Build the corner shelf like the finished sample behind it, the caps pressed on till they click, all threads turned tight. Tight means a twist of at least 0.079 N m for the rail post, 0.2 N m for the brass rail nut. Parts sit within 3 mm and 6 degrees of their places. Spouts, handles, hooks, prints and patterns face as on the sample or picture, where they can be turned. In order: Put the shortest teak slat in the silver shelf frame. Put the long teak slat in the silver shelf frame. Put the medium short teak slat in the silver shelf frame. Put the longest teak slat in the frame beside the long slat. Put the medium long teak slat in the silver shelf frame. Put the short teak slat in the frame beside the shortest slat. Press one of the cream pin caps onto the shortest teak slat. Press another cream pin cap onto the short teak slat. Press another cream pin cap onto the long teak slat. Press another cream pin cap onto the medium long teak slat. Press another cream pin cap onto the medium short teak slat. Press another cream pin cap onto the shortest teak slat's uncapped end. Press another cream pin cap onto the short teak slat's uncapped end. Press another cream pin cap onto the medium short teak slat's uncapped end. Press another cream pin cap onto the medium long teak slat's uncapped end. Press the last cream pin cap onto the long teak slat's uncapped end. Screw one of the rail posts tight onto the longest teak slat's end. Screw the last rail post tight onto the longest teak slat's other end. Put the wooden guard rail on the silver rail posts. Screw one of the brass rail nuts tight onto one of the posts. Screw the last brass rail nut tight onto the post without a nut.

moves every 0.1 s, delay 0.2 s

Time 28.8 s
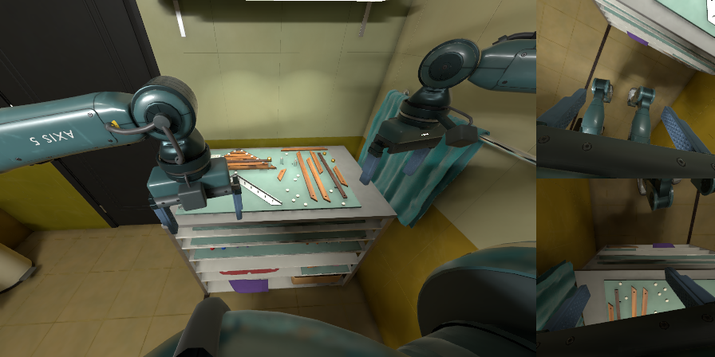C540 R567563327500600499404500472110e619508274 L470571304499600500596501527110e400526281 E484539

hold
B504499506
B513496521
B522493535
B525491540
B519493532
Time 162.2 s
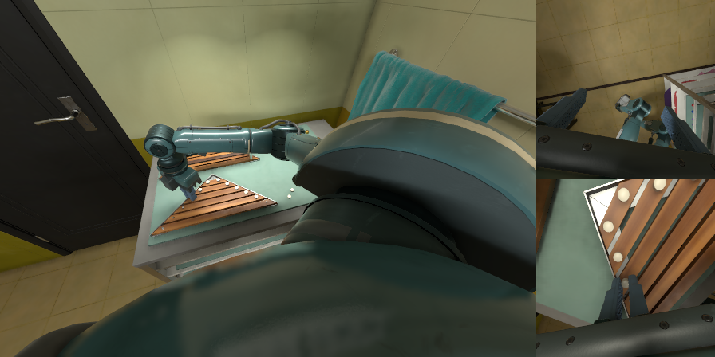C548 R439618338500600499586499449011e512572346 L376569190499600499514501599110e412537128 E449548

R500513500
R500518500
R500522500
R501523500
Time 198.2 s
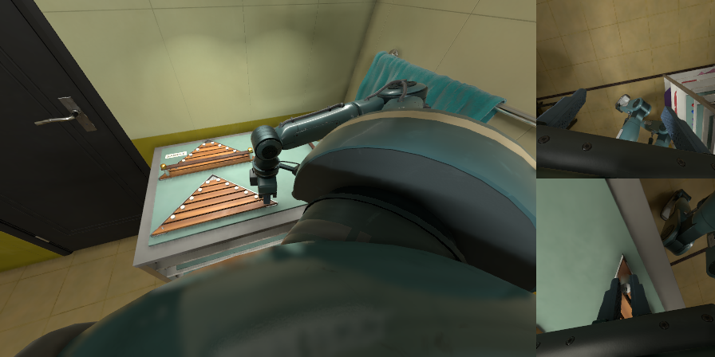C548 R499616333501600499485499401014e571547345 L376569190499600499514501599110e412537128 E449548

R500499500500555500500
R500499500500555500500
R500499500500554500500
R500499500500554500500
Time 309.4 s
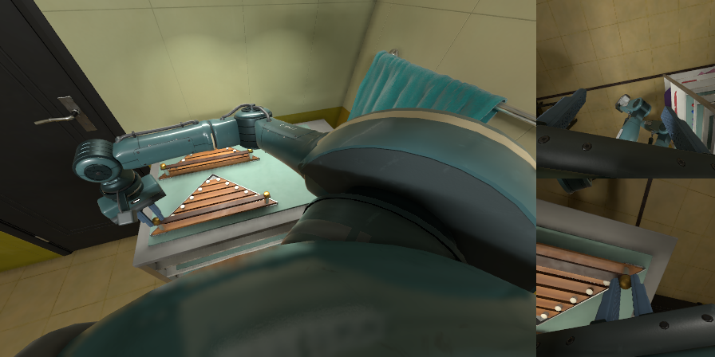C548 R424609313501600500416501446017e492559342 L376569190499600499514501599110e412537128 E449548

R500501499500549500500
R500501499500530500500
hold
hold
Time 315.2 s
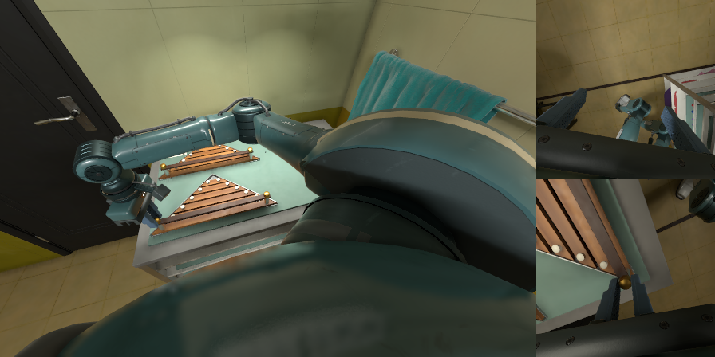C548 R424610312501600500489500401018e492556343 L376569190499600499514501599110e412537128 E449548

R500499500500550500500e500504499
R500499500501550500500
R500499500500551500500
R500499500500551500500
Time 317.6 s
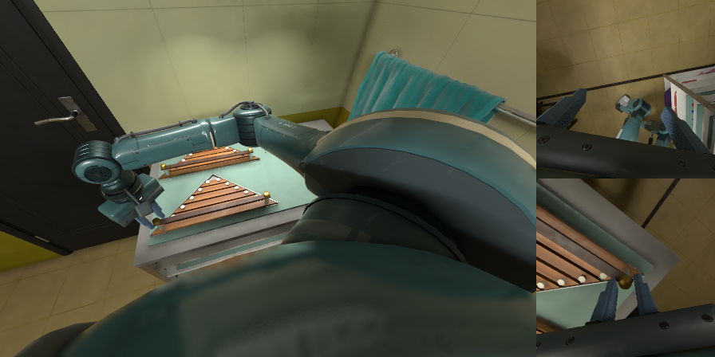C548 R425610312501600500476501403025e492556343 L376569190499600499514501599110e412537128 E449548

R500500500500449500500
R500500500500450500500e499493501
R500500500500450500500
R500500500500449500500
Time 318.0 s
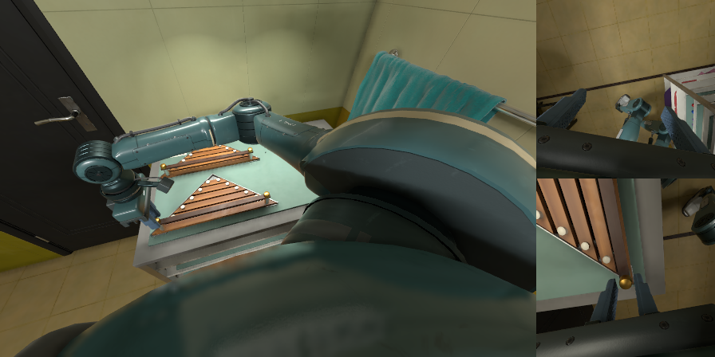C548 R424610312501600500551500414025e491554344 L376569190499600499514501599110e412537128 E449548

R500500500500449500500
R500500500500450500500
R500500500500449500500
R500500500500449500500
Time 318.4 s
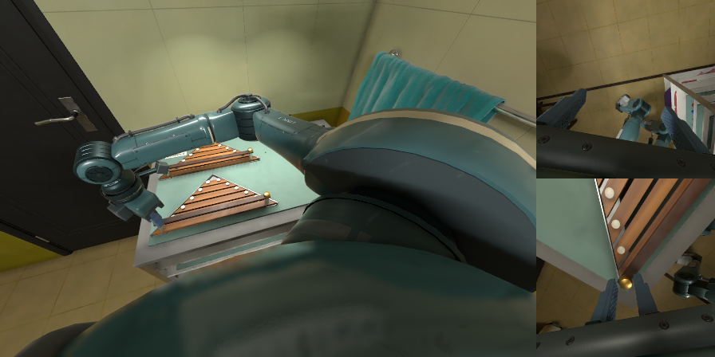C548 R424610312501600500596499474025e491553344 L376570190499600499514501599110e412537128 E449548

R500500500500450500500e499493501
R500500500500450500500
R500500500500449500500
R500500500500453500500
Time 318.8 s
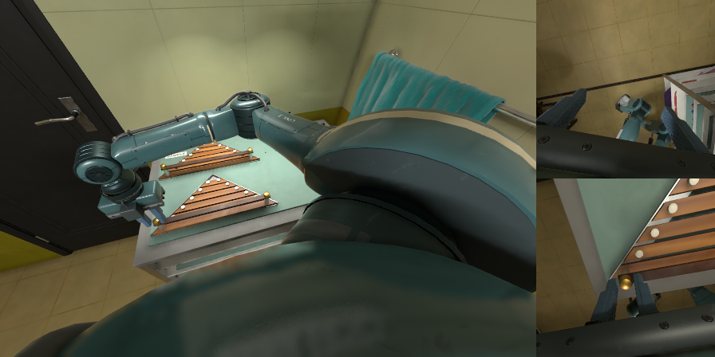C548 R425610312501600500587499549025e491550344 L376570190499600499514501599110e412538128 E449548

R500500500500471500500
hold
R500500500500499500500
R500500500500500500475
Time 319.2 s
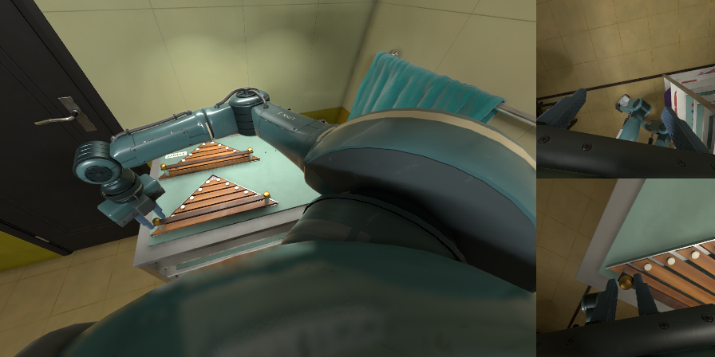C548 R425610312501600500549499587025e491550344 L376569190499600499514501599110e412537128 E449548

hold
hold
hold
hold
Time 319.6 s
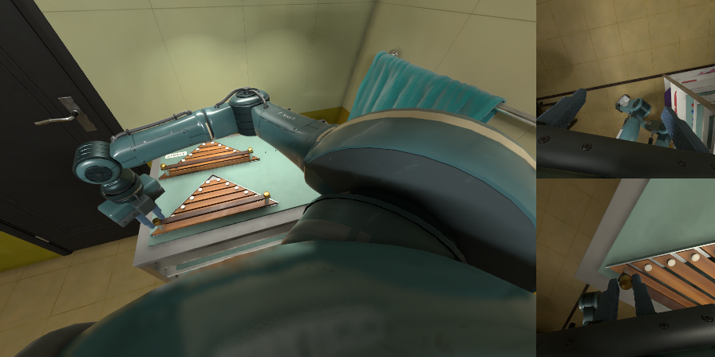C548 R425610312501600500549499587018e491550344 L376569190499600499514501599110e412537128 E449548

hold
R500500500500523500500
R500500500500546500500e500501500
R500500500500554500500
R500500500500554500500
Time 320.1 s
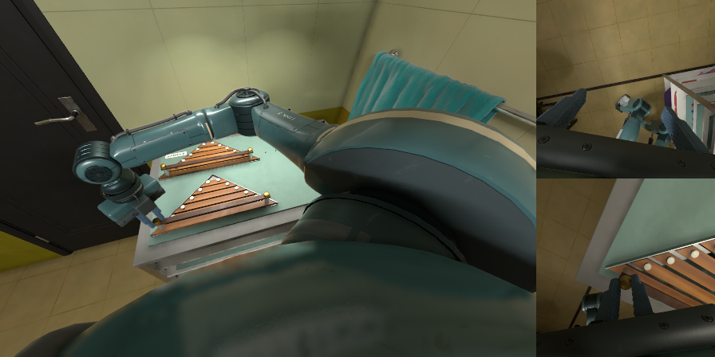C548 R425610312501600500568499573017e491550344 L376569190499600499514501599110e412538128 E449548

R500500500500554500500
R500500500500554500500e501502500
R500500500500555500500
R500500500501555500500
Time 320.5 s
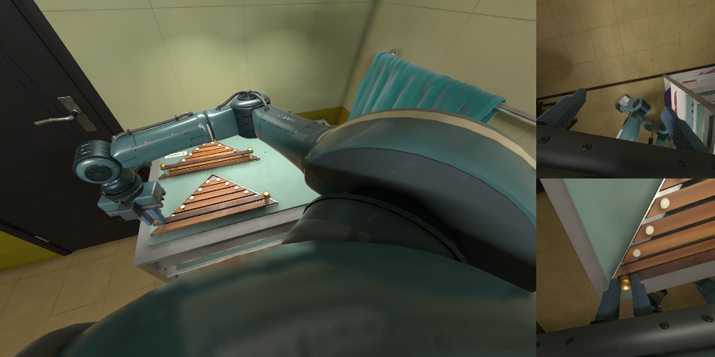C548 R425610312501600500600499499017e491552344 L376569190499600499514501599110e412537128 E449548

R499500500501554500500
R499500500500554500500e500504499
R499500500500554501500
R500500500500554500500
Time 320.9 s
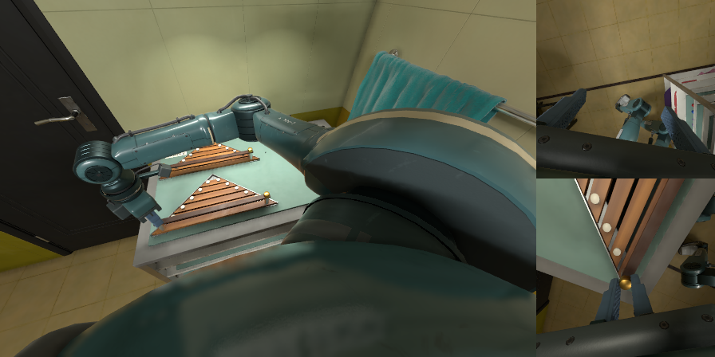C548 R425610312501600500567499426017e491554344 L376569190499600499514501599110e412537128 E449548

R500500500500554500500e500504499
R499500500501555500500
R499499500501555500500
R499499500500555500500e500504499
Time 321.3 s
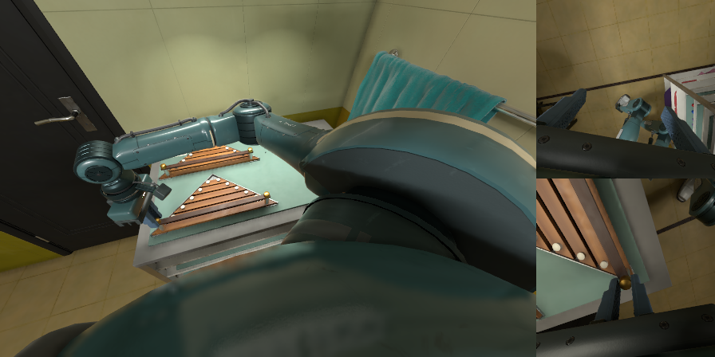C548 R425610312501600500491500400017e492556343 L376569190499600499514501599110e412537128 E449548

R500499500500556500500
R500499500500557500500
R500500500500557500500
R500500500500553500500e500505498
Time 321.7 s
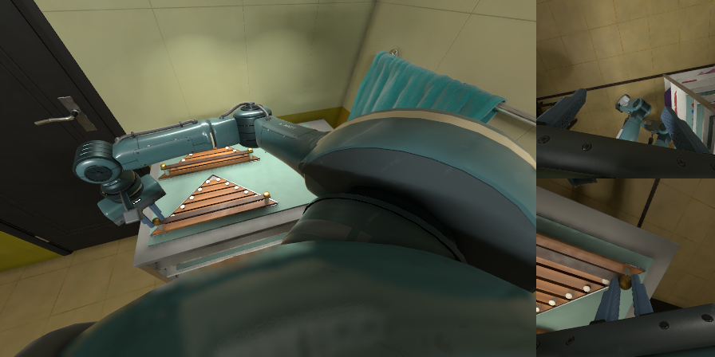C548 R425610312501600500422501438019e492559342 L376569190499600499514501599110e412537128 E449548

R500500500500534500500
hold
hold
hold
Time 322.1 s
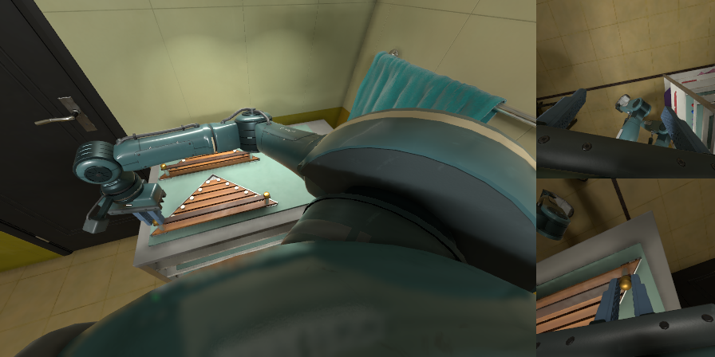C548 R424610312501600500400501492018e492561342 L376569190499600499514501599110e412537128 E449548

hold
hold
R500500501
hold
hold
R500500501500502500510
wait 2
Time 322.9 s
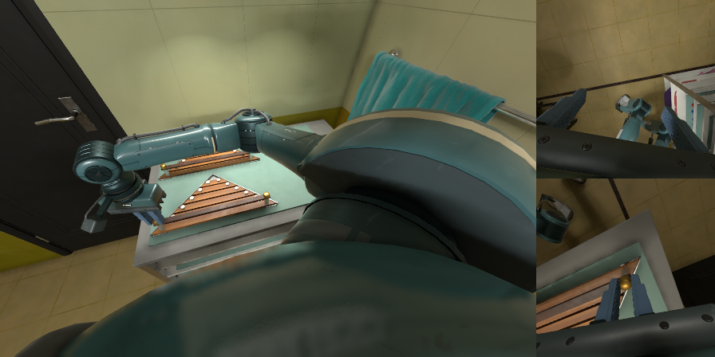C548 R424610312501600500400501494021e492561342 L376570190499600499514501599110e412537128 E449548

hold
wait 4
R500500499
hold
hold
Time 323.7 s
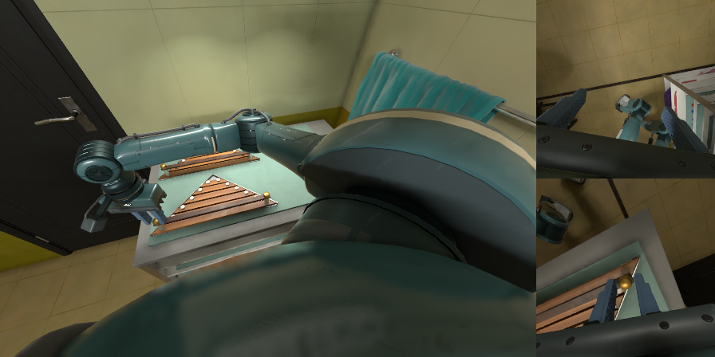C548 R424610312501600500400501495027e492561342 L376569190499600499514501599110e412537128 E449548

hold
R500493500
R500484500500500500540
R501471501500500500540
R502460502500500500540
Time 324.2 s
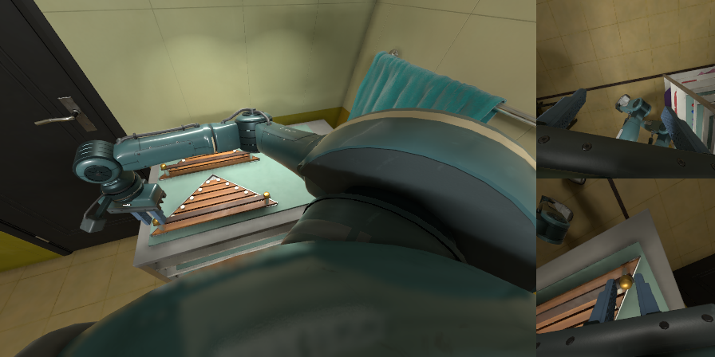C548 R424608312501600500400501495027e492559342 L376569190499600499514501599110e412537128 E449548

R504454504501500500540e501471508
R509454507500501500540e504463510
R516458514500503500535e515461514
R523466521500504500500e523471515
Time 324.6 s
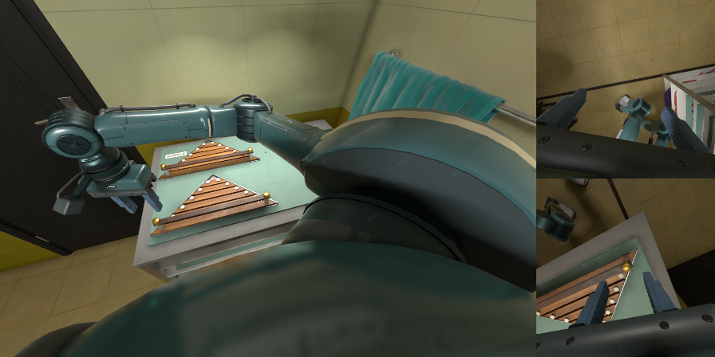C548 R426590313501600501400501495060e492547345 L376570190499600499514501599110e412537128 E449548

R530479526500506499500e532480517
R534490530500507499500e539486516
R532497529500507500500e538493513
R528499524500505500500e535498510
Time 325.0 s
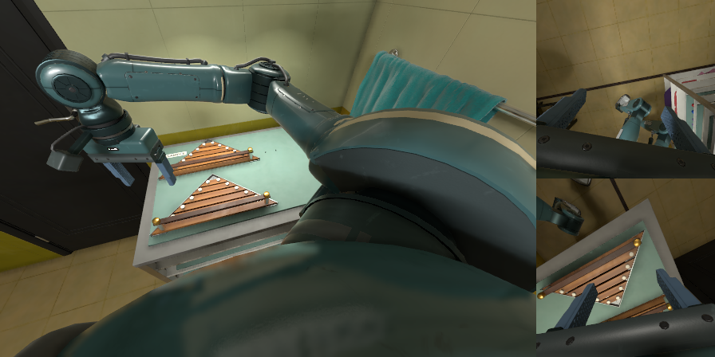C548 R438577323501600500400501503090e507537353 L376569190499600500514501599110e412537128 E449548

R520500517500503499500
R512500511
R505501505500501500500
hold
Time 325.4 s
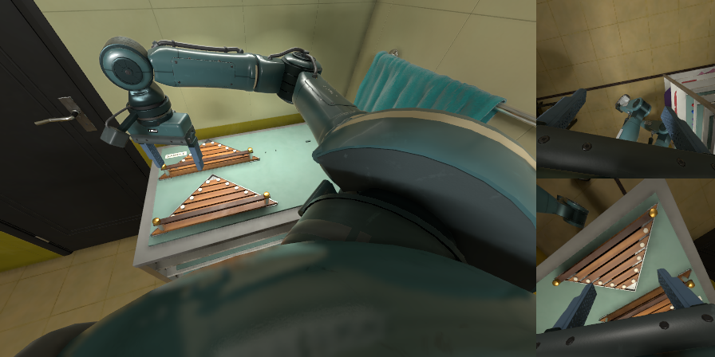C548 R449577332501600500400501509090e518537355 L376569190499600499514501599110e412537128 E449548

hold
hold
hold
hold
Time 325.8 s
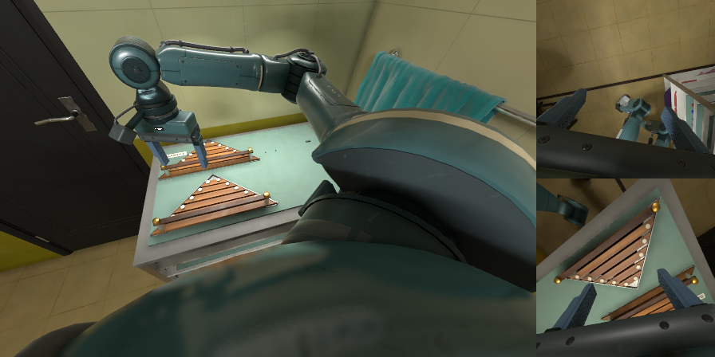C548 R449577333501600500401501510090e518537355 L376569190499600499514501599110e412537128 E449548

hold
hold
hold
hold
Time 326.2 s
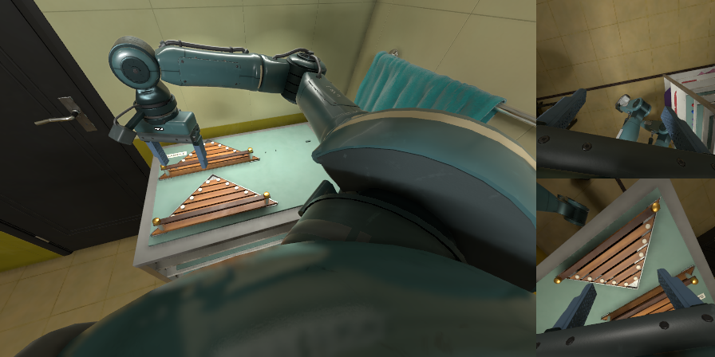C548 R449577333501600500401501510090e518537355 L376569190499600499514501599110e412537128 E449548

hold
hold
hold
hold
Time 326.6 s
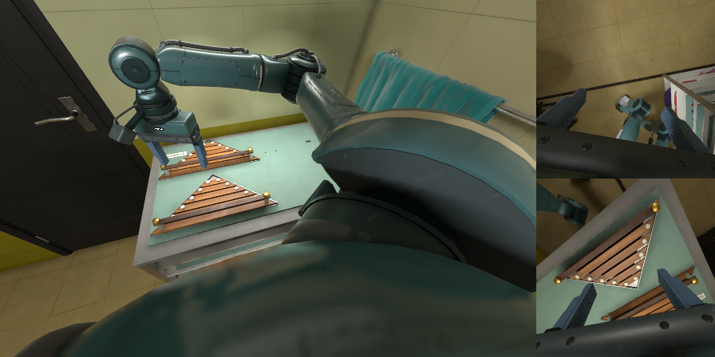C548 R449577333501600500401501510090e518537355 L376569190499600499514501599110e412537128 E449548

done
